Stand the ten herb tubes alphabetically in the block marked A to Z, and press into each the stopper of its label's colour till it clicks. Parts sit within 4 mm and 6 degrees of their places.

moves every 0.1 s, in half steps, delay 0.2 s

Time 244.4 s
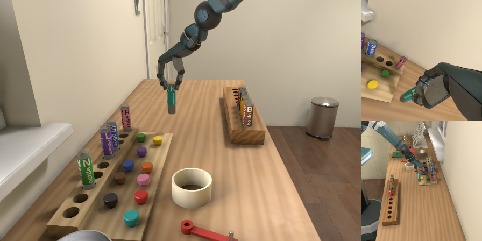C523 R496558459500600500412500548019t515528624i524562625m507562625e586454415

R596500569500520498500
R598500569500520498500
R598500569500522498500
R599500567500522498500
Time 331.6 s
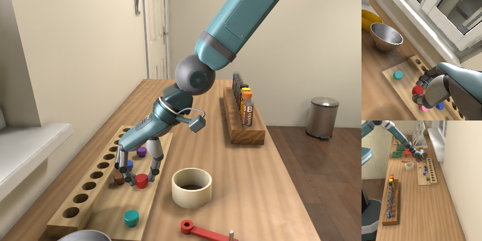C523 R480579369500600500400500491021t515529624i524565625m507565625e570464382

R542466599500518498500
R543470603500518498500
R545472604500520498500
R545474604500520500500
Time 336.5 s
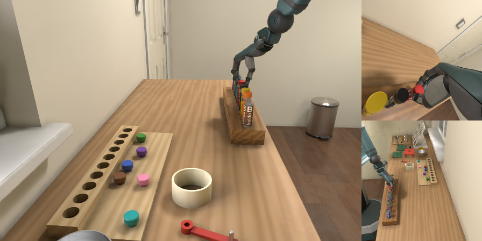C523 R555563485500600500438500578019t516529624i523565625m505563624e611443420

R500500500
R500506500
R500512500t503529489i498486496m501487495
R500510500t501510498i499495499m500496499
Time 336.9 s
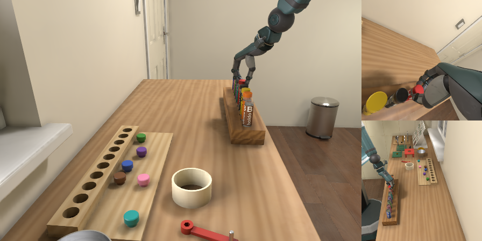C523 R554563485500600500438500578019t516529624i523565625m505563624e610443421

Rt500499500i500501500m500501500
Rt500497500i500503500m499503500
R500498500t500496500i500505500m500505500
R500480500t500492500i500509500m500509500
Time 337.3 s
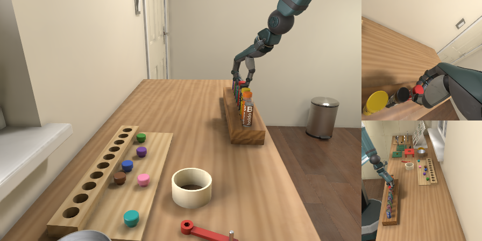C523 R554564485500600500438500578023t516527624i523566625m505565625e610443421

R499460498t500494500i500506500m501506500
R490452481500496500500i500502500
R476458461500490500500t499500500m501500501
R460476435500484500500
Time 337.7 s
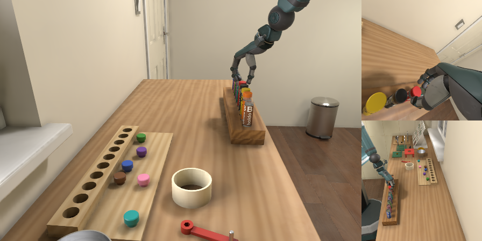C523 R554559485500600500438500578038t516520624i523574625m505573625e613441417

R449494413500478500500
R443506404500474500500
R440512401500474500500
R440516399498474500500
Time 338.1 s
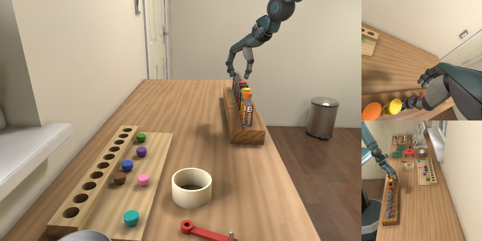C523 R545555468500600501426500567037t515521624i523573625m506573626e613438410

R438520398498474500500
R438522398500474502500
R440522399500474502500
R441522397498474500500
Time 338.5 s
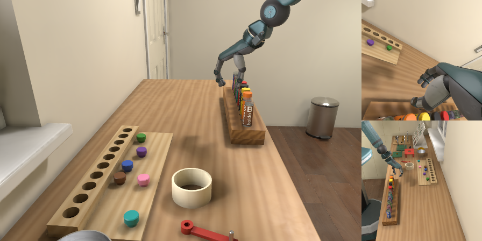C523 R533559448500600501414500552037t515521624i523573625m506573626e608439406

R439524397498474500500
R439524397500474502500
R441526397500474502500
R441524397500476502500
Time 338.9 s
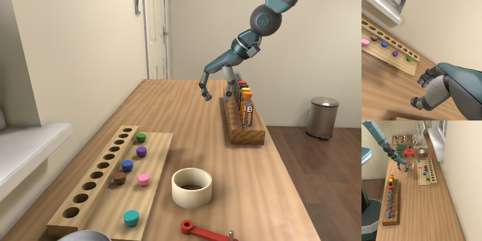C523 R522563430501600500407501537037t515521624i523573625m506573626e600441402

R443524397498476500500
R443526397498476500500
R443526397500476502500
R441526397500478502500
